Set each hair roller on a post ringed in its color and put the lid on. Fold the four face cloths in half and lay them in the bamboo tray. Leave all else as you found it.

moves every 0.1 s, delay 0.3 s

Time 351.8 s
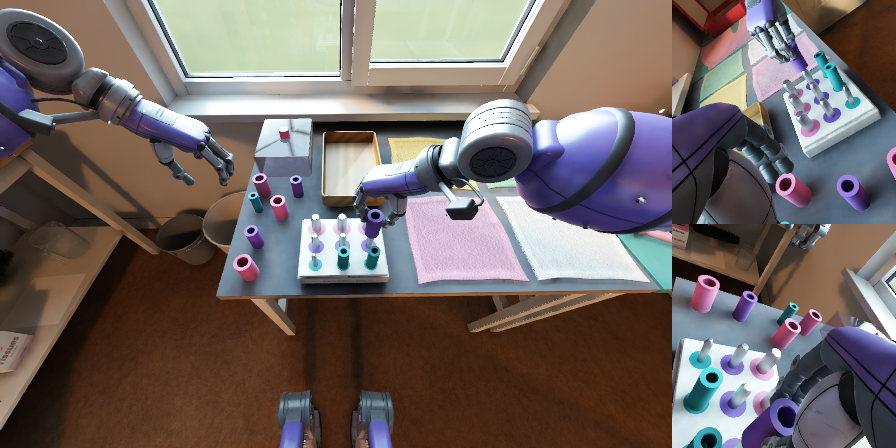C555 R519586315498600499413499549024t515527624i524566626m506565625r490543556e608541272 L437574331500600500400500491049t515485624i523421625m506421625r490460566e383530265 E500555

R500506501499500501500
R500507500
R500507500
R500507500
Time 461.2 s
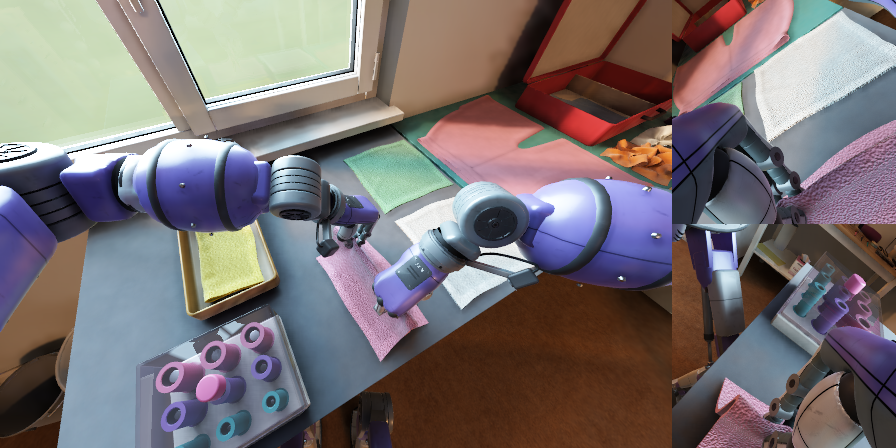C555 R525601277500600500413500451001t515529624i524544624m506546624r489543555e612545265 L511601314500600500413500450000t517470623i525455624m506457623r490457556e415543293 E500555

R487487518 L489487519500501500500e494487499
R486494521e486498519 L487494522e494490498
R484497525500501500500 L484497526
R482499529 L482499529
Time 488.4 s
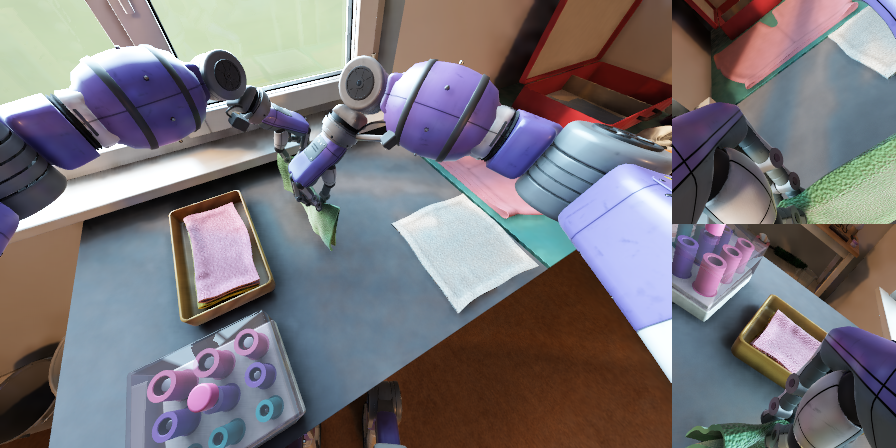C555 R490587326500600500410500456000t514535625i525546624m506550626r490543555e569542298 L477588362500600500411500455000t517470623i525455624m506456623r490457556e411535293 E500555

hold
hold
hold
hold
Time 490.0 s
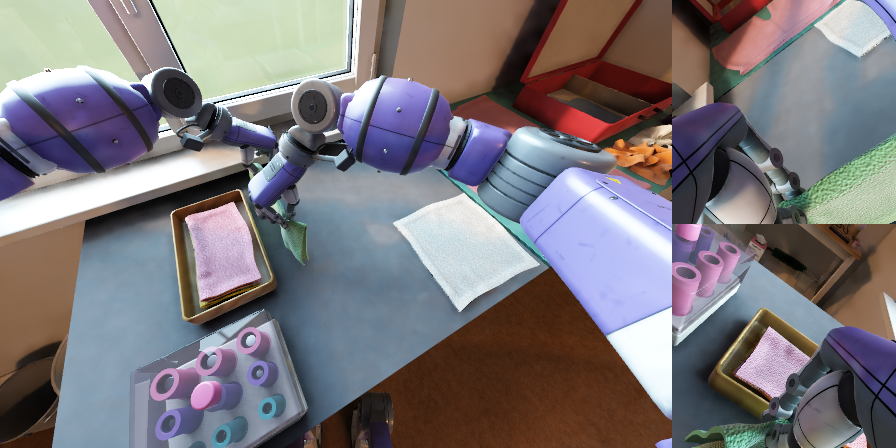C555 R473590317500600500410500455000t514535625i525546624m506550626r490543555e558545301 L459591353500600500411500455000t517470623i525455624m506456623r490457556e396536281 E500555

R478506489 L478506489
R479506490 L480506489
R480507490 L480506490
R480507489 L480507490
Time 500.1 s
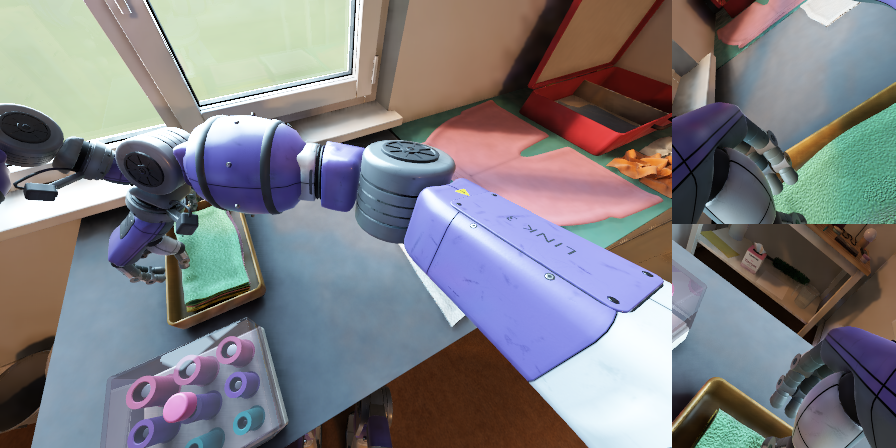C555 R424593293500600500411500455025t515527624i524567625m506567625r490540566e517545295 L415594330500600500411500454024t515473624i524434625m506434625r490460566e377533251 E500555

R525500508 L525499506500501500500t500510500
R534499510500501500500 L533499508
R541499511 L540499510500501500500
R544500512e542500507 L543499511
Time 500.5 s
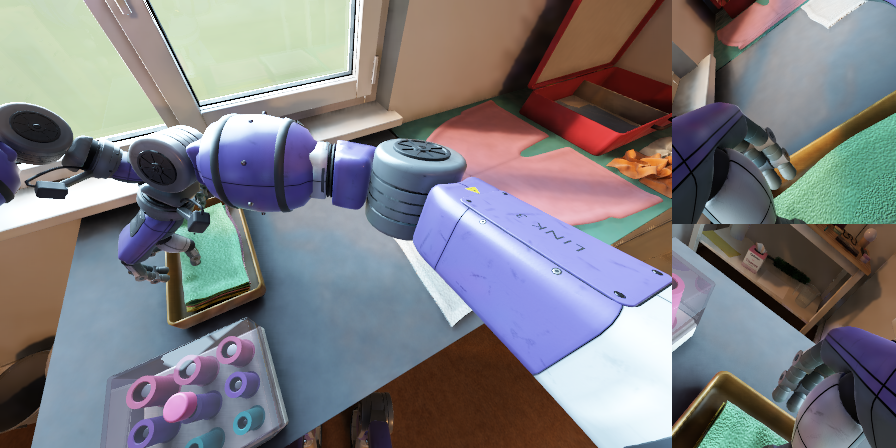C555 R429593294500600501411500455042t515518624i524575625m506576625r490540566e522546297 L419594331500600500411500454040t515480625i524426625m506425625r490460566e378533253 E500555

R545500513499501499500e543499505 L544499512500501500500
R546500514e543499502 L545499512e515502526
R545500513e541500499 L544499511e516501526
R544499513e540500497 L543499511501501500500e519502526
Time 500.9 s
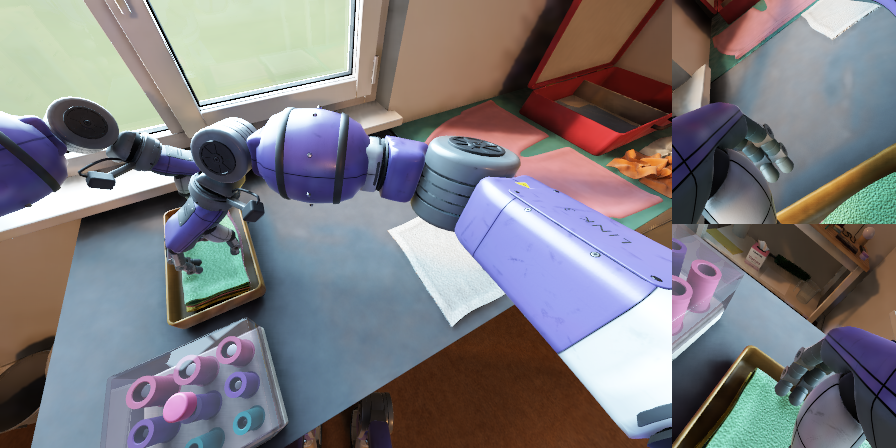C555 R443593298499600501410500456052t515513624i524580625m506581625r490540566e539547300 L433593335500600500410500456051t515486624i524420625m506420625r490460566e382535261 E500555

R544499513499501500500e540501494 L544499511
R545500512e539499492 L545499509500501500500
R546501510 L545501506500501500500
R546502507500501499500 L545503503
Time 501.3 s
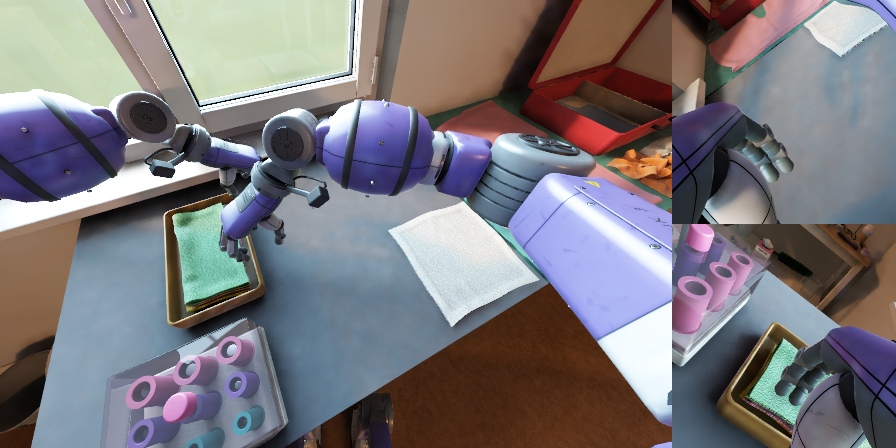C555 R466593305500600501410500457052t515513624i524580625m506581625r490540566e558547300 L455593340500600500410500457051t515486624i524420625m506420625r490460566e389536273 E500555

R547504503 L545504500
R546505500 L544505497500501499500
R547506498e538498480 L546506496e526503519
R546506495499501500500e536496478 L545506496
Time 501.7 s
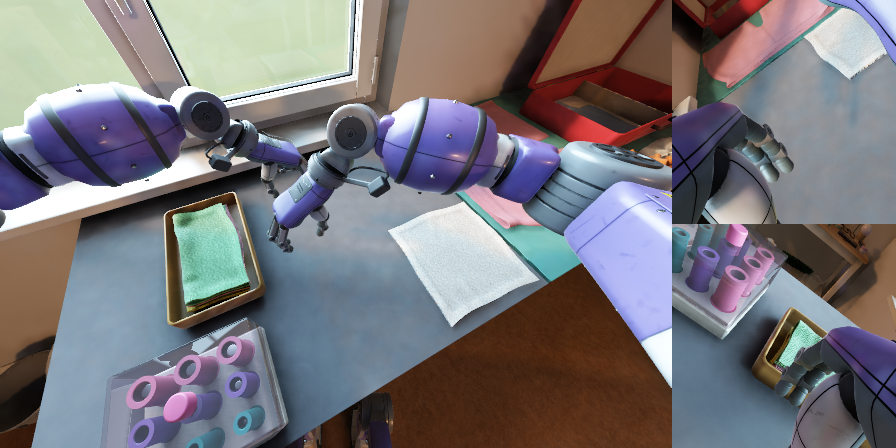C555 R484593309499600500409499458052t515513624i524580625m506581625r490540566e575547295 L473593343499600500409499458051t515486624i524420625m506420625r490460566e400538284 E500555

R546506495e534496476 L544505495501501500500
R545506495 L545506495
R546507495500500499500 L545506495
R546506495 L544506495
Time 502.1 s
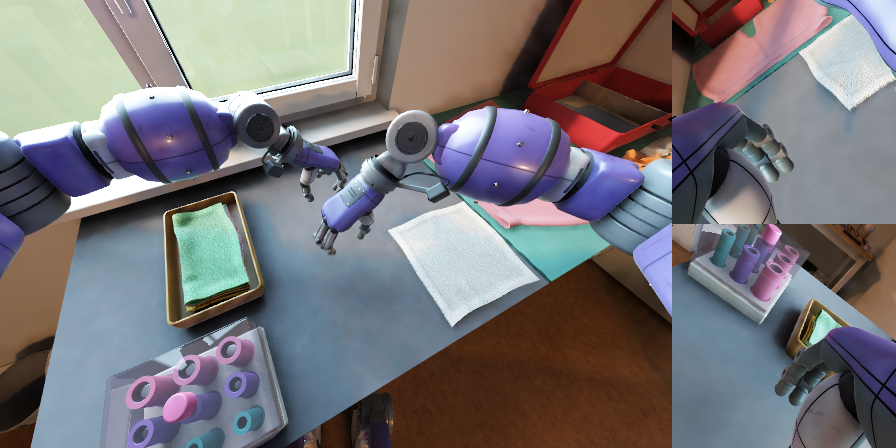C555 R504595308500600500409500459052t515513624i524580625m506581625r490540566e592546286 L493595342500600499409500459051t515486624i524420625m506420625r490460566e412539292 E500555

R546506495500501500500 L544506495
R546507495 L545506495500501500500e538503510
R546507495 L545506495e539502508
R547506495 L546506496e541503505
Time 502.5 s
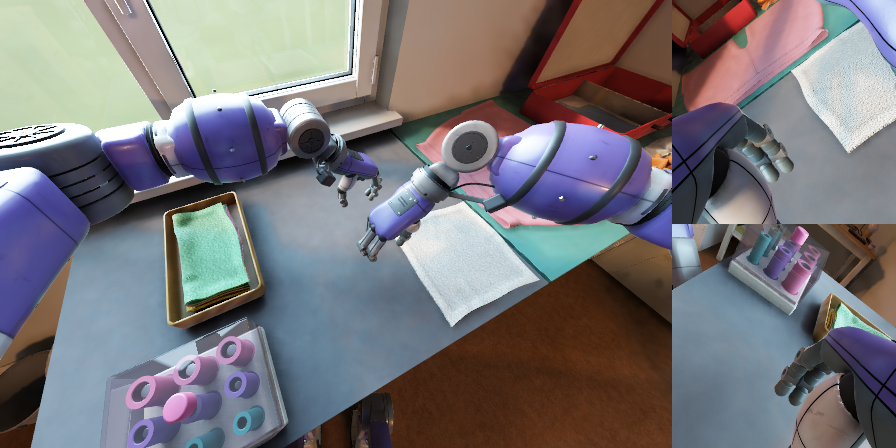C555 R527598305500600500409500459052t515513624i524580625m506581625r490540566e606545274 L515598339500600500409500460051t515486624i524420625m506420625r490460566e426542298 E500555

R547506495499501499500 L546506495
R547507495 L545506495
R546507495 L544506495501501500500
R545506495 L544506496
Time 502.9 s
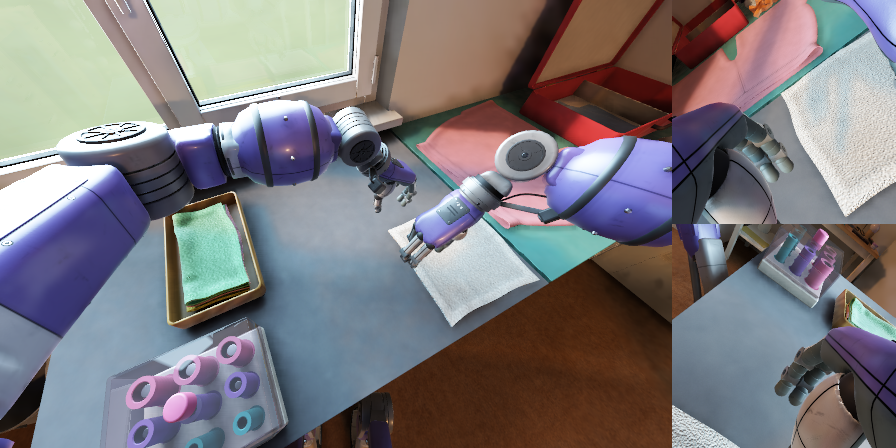C555 R548601303499600501408500460052t515513624i524580625m506581625r490540566e615541261 L535601337500600499408499461051t515486624i524420625m506420625r490460566e444544302 E500555

R543508495 L542508496
R536513495500501500500 L534512496501500499500e535505491
R527517496 L524517496e526506491
R516519496 L514519497501500498500
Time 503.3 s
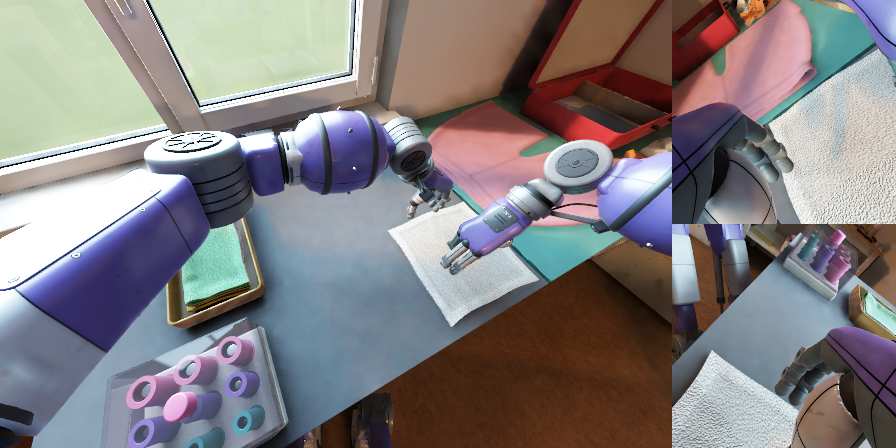C555 R568604301500600500408500461052t515513624i524580625m506581625r490540566e620538251 L554604335499600500408499461051t515486624i524420625m506420625r490460566e463546300 E500555

R509519498500500500500 L508518498
R504516499 L504515499
R503513499e499501504 L502513499
R501509499 L501509499
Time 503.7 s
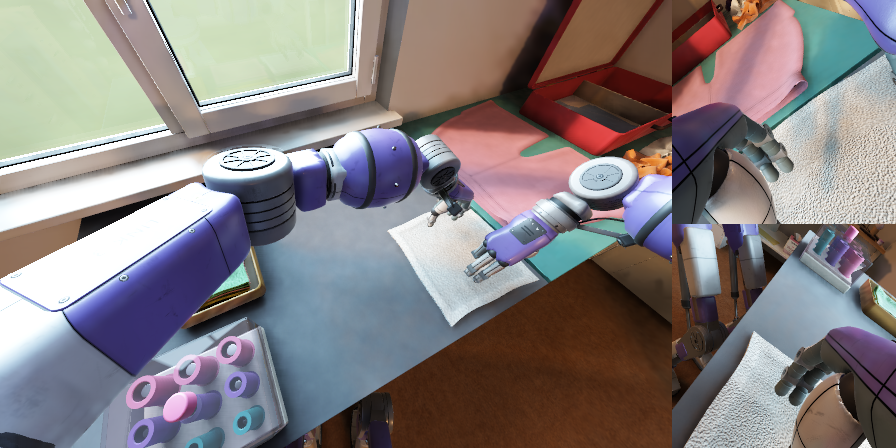C555 R580611298499600500408499462052t515513624i524580625m506581625r490540566e621538246 L566611333501600500408501461051t515486624i524420625m506420625r490460566e476549296 E500555

R500507500 L501507500
R500506500 L500506501
R500506501 L500506500
hold
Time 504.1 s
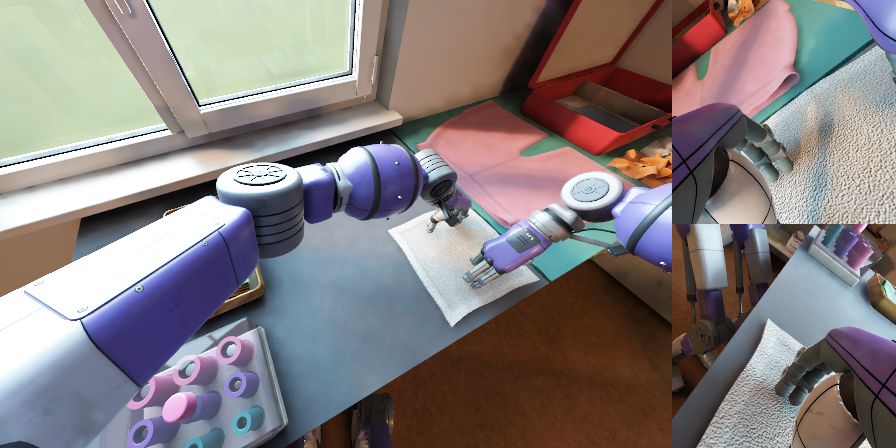C555 R582616298499600500408499462052t515513624i524580625m506581625r490540566e621538247 L567616332501600500408501461051t515486624i524420625m506420625r490460566e478552294 E500555

R500503500 L499504500
Rt500500501i500500501
hold
Rt500503500i500497500m500497500 Lt501496500i500503500m500503500
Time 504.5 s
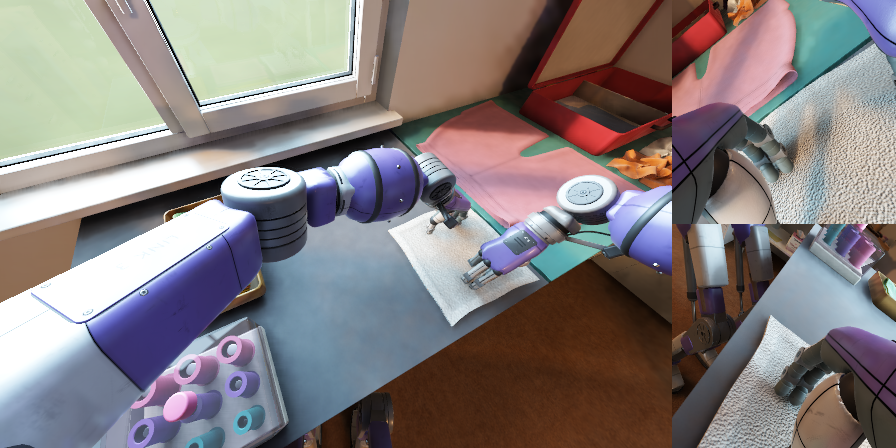C555 R582618298499600500408499462052t515513624i524580625m507581625r490540566e621539248 L568617333501600501408502461051t515486624i523420625m506420625r490460566e479553294 E500555

Rt500505500i500495500m500495500 Lt500494500i500505500m500505500
Ri500495500
Ri500495500m500495500 Li500505500m500505500
Rt500505500i500494500m500495500 Lt501499500i500505500m500505500
Rt500505500m500495500 Li500505500m500505500
Ri500494500m500495500 Li500505500m500505500
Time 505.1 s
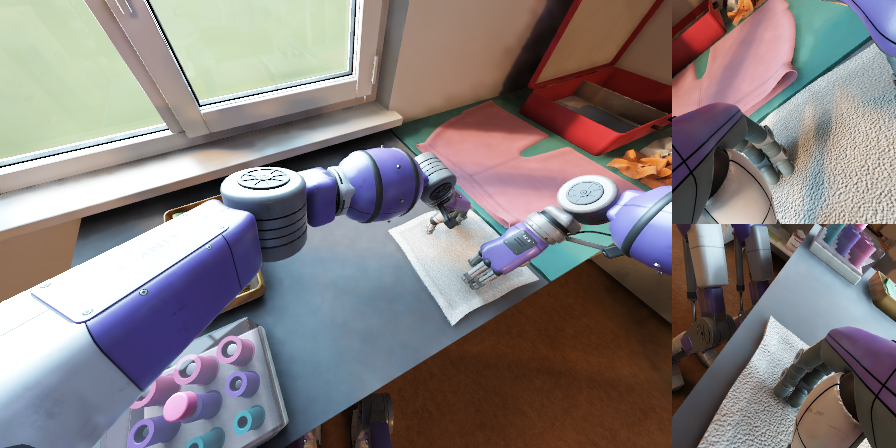C555 R582618298499600500408499462049t515514625i524578626m507578625r490540566e621539248 L568617333501600501408501461047t514485624i523423625m506424625r490460566e479553294 E500555

Rt500506500i500493500m500495500 Li500505500m500505500
Rm499495500 Li500505500m500505500
Rt500501500i500492500m499494500 Li500506500m500505500
Ri500492499 Li500506500m500505500
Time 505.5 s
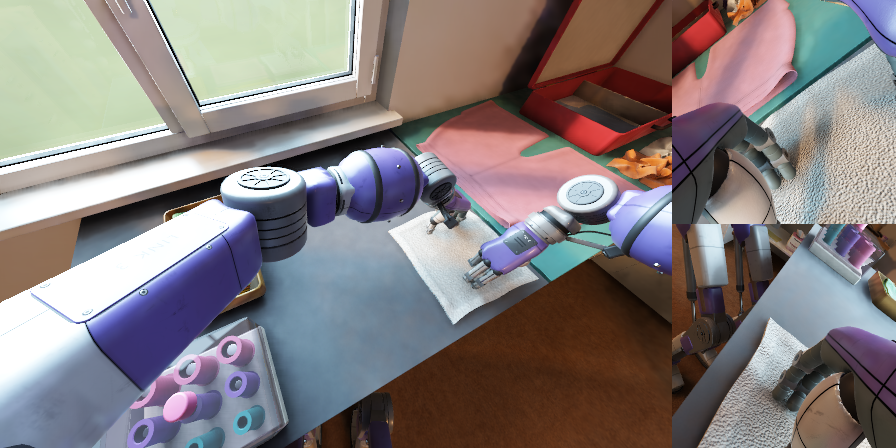C555 R582618298499600500408499462045t515514625i524575626m507573625r490540566e621539248 L568617333501600501408501462043t515486624i524428626m506429625r490460566e479553294 E500555

Ri499491499m500494499 Li500507500m500505500
Ri499498499m500494499 Li500507500m500506500
Rm500495500 Li500508499m500506500
Rm500495500 Li500508499m500506500
